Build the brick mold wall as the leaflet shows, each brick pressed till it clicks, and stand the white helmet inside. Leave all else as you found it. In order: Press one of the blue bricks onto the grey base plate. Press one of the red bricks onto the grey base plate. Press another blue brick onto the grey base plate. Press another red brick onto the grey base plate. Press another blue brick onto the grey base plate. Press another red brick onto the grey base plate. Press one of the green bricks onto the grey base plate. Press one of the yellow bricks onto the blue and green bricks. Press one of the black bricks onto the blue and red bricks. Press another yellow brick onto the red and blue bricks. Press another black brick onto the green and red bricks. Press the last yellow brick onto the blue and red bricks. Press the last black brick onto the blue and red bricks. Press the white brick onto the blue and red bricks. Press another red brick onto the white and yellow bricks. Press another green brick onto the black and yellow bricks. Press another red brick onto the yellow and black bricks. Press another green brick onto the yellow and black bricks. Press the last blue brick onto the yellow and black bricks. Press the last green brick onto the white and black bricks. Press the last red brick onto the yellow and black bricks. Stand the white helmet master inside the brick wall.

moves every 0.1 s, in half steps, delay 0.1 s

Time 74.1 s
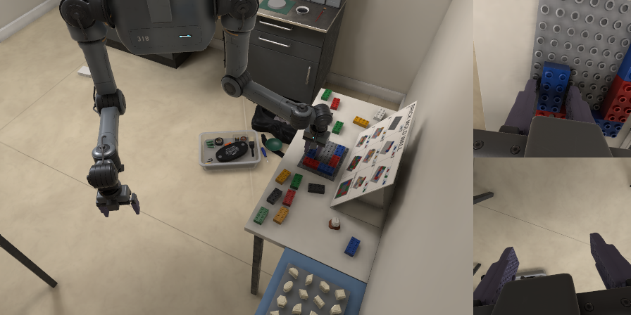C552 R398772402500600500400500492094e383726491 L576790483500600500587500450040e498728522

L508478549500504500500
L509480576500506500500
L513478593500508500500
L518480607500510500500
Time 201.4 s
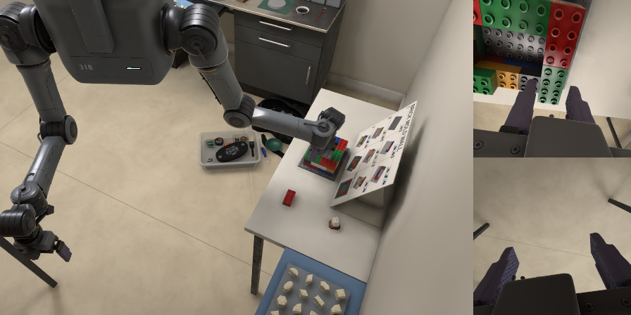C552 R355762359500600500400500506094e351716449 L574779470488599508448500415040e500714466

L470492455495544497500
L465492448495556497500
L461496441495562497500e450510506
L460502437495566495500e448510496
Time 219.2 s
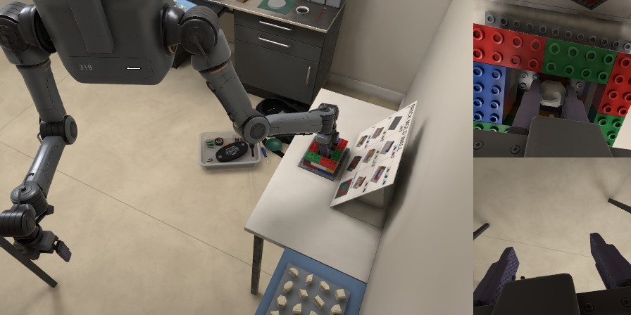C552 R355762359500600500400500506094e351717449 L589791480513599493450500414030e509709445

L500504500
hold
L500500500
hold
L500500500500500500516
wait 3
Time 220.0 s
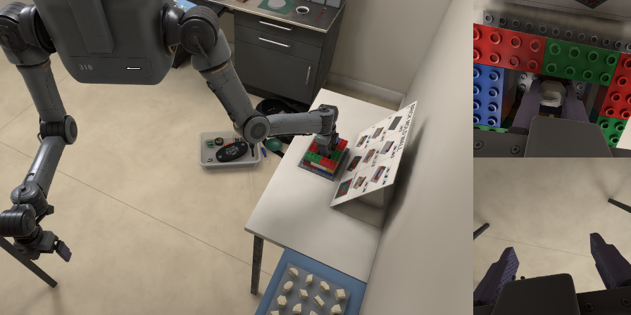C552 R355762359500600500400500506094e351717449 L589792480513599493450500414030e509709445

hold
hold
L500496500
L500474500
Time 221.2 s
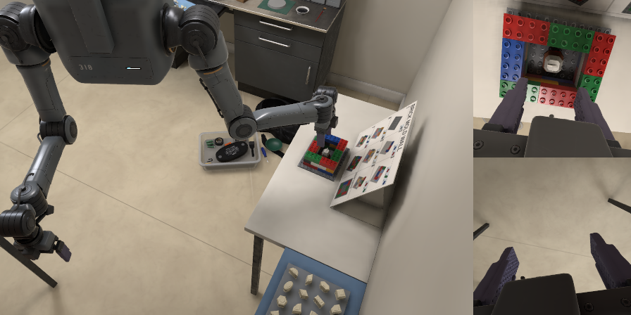C552 R355762359500600500400500506094e351716449 L583770483513599493450501414076e499715455

L473464516
L482478510
hold
hold
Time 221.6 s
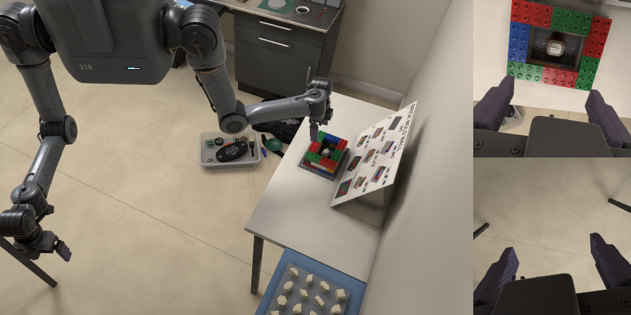C552 R355762359500600500400500506094e351716449 L579764486513599493449501414094e494716461

L502500500
hold
hold
hold
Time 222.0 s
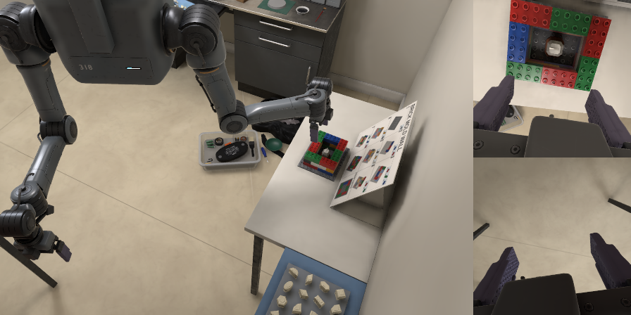C552 R355762359500600500400500506094e351716449 L579764485513599493449500414094e494716461

hold
hold
hold
hold
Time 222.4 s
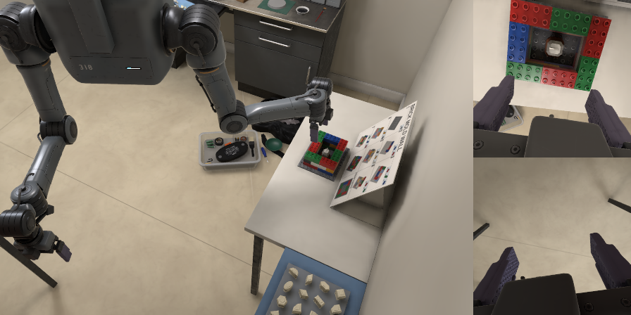C552 R355762359500600500400500506094e351716449 L579764485513599493449500414094e494716461

done
